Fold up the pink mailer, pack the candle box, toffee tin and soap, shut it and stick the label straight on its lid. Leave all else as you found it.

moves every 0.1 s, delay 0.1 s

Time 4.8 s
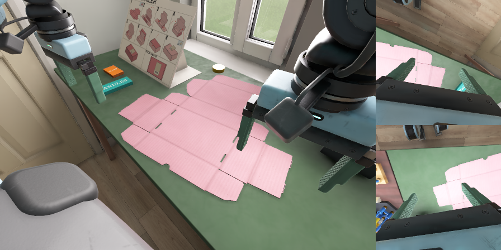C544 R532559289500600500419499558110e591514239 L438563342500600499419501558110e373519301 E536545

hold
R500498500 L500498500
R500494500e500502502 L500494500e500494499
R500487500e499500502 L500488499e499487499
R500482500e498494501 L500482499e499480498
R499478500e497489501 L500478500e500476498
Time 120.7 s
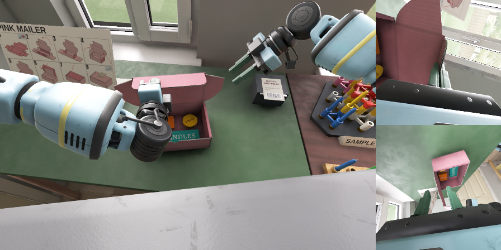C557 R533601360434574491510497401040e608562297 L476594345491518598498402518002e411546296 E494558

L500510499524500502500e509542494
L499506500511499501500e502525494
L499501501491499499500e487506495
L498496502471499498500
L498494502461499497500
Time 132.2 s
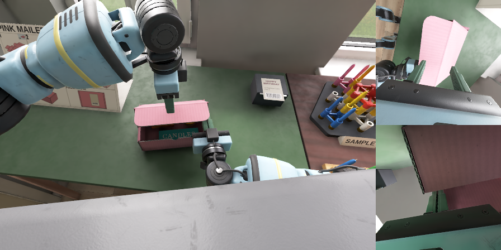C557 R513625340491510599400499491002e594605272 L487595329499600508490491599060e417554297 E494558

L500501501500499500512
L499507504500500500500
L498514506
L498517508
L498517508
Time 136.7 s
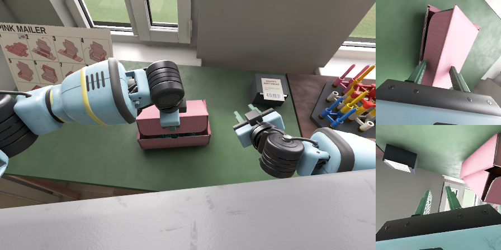C557 R541613336492547588412537472036e622581272 L486620331498597525491475596058e414567292 E494558

hold
L499509500505501501503
L498515499509502501500
L498515497507501501500
R500500500 L499513496504500500520
L500514490503500500500
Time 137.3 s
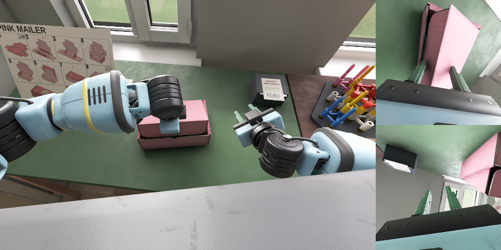C557 R541613336492547588412537472036e622581272 L486624331497594533493466594058e413569291 E494558

L500517485502500500500
L500516487498500500500e499506497
L500515492493500500500
L500514497492500499500
L500514498492500499500
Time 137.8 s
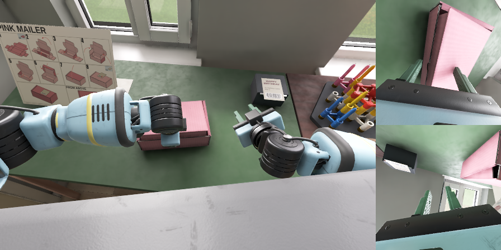C557 R541613336492547588412537472036e622581272 L486632325498594533493467594078e413573290 E494558

L500512499
L500509500
L500506500
L500506500
hold
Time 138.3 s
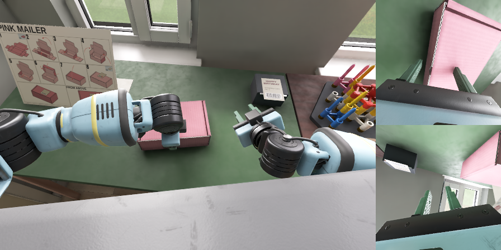C557 R541613336492547588412537472036e622581272 L486636325498596528493472596078e413575289 E494558

hold
R506503503500499495500e503494501 L500498500
R513506506501497490500e506490500 L498489500497500500460
R523508511502495483500e510487498 L492476503497500498460
R531511513503494476500e512486495 L483470506496500497460
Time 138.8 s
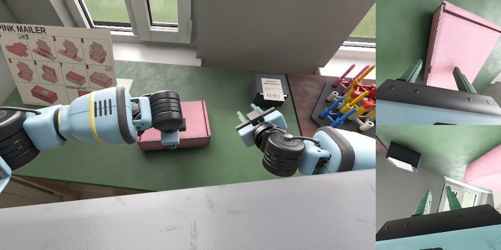C557 R545615338494547588417546470036e623579272 L486633325499597526493474596069e413573289 E494558

R537513516503493472500e512485494 L470474510494501495460
R538514517503492470500e511486494 L461481514493501493460
R539515517503492470500e510488494 L454486515491501492473
R539513517503492470500e508489495 L453486516491501492500
R538513516503493471500 L453487516491501492500
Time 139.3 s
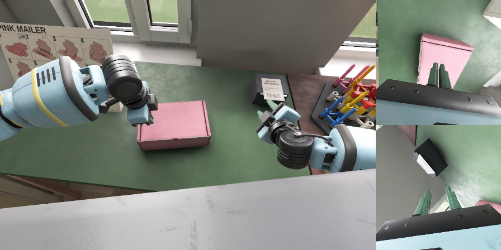C557 R566622347505542591458583464036e629571269 L467621332510599513492488599003e397566285 E494558

R534512515503493474500 L458489515492501493500
R526510511502495480500 L468491511494500495500
R517506507501497487500 L479495507496500496500
R508503503501498494500 L489498503
L496500501
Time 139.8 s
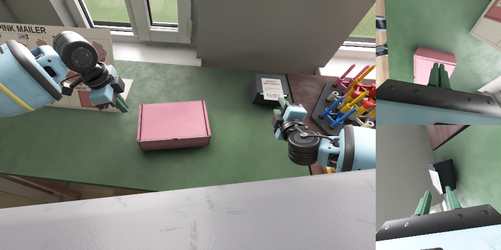C557 R580627353511535593495594466036e631569267 L449616338521598502492500600003e387563279 E494558

R500501500500500500500
hold
R500500501500500500504
R500502506
R501504512
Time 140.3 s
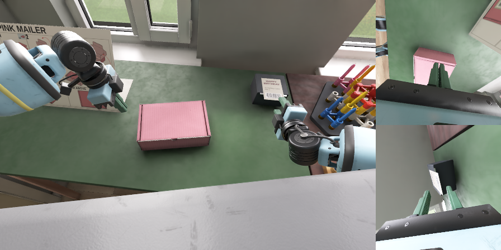C557 R580627353510534593496594466040e632569267 L449616338521598502492500600003e386563279 E494558

R501505518500499500500
R501506521
R502504521500499500500
R501502519e494500510
R501501513
